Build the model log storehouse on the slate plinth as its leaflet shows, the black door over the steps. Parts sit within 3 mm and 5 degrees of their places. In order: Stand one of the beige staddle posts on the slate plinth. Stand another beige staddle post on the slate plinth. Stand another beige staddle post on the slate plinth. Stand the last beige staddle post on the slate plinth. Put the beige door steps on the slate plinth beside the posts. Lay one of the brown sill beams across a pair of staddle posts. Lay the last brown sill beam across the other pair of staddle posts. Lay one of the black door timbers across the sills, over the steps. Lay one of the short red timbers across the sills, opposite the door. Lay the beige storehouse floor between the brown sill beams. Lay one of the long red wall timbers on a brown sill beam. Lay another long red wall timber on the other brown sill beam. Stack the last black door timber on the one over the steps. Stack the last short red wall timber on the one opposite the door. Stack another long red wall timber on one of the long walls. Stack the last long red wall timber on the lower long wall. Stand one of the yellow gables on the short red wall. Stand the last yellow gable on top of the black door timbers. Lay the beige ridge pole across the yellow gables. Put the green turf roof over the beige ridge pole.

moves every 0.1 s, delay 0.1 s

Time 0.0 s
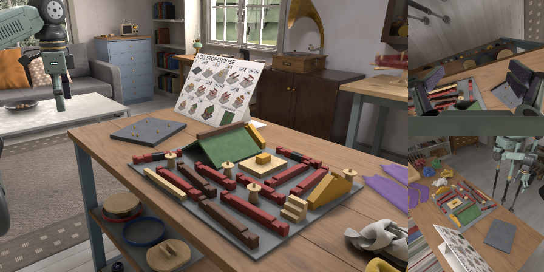C521 R401559464500600500465500594120e362530389

hold
B503502503
B510508511
B520517521
B529525530
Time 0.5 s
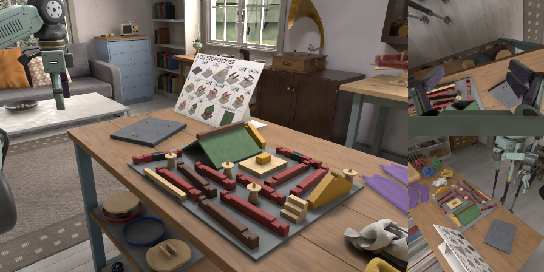C521 R399559467500600500463500593120e362530390

B537532538
B542536543
B544538546
B544539547
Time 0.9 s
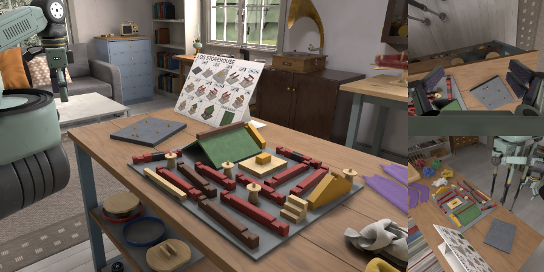C521 R390559489500600500452500588120e362530407

B542537544
B538533540
B532528534
B524520526
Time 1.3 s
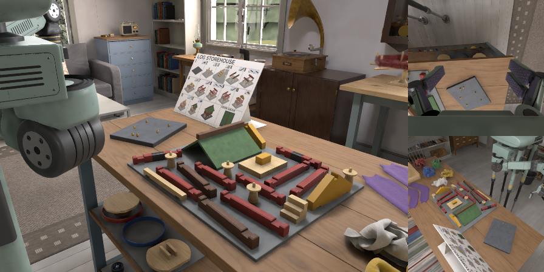C521 R377560512500600500441500581120e360530427

B515512516
hold
hold
hold
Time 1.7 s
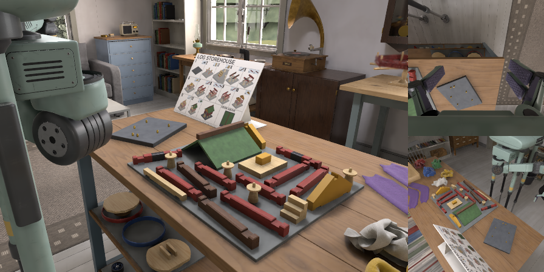C521 R372560518500600500438500578120e358530435

hold
hold
hold
R501500499500500500460
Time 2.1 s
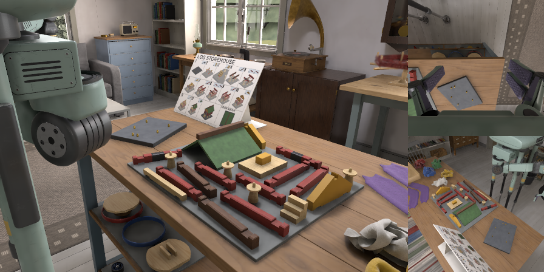C521 R372559518500600500438500578120e358530434

R508502496500503500460e498509501
R517505492500506500460e496519502
R528509487500509500460e495525501
R537512482500512500460e496525502
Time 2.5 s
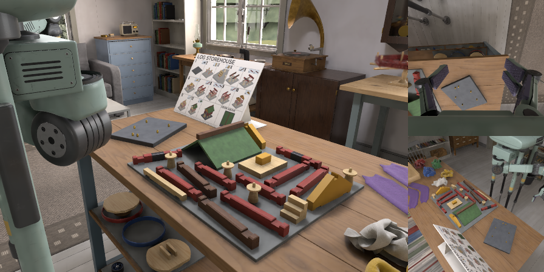C521 R377561515500600500443500582104e357534435

R542513479499514500460e497521501
R544513479499515500460
R546514478499516499468
R546514478499516499500e500504501
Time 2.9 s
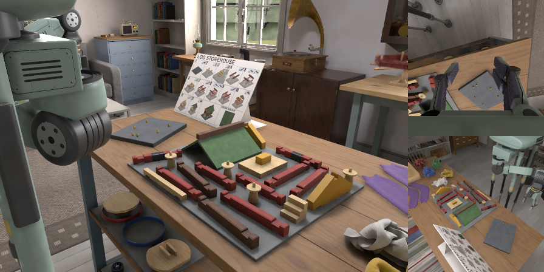C521 R396567506499600501462499592068e356543435

R546514478500515499500e501494500
R546513478500515500500e502485500
R546513478499516499500e504473499
R547514478499516499500e507464499
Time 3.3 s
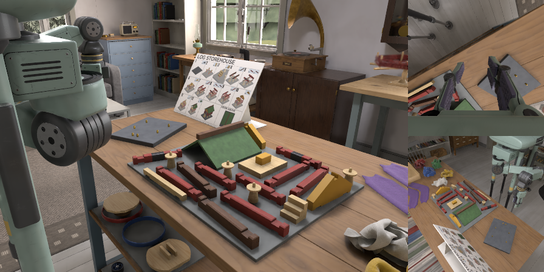C521 R416573497499600501484499599050e356541435

R546514477499515499500e509470504
R546514477499515499500
R546514478499515499500
R545514479500515499500
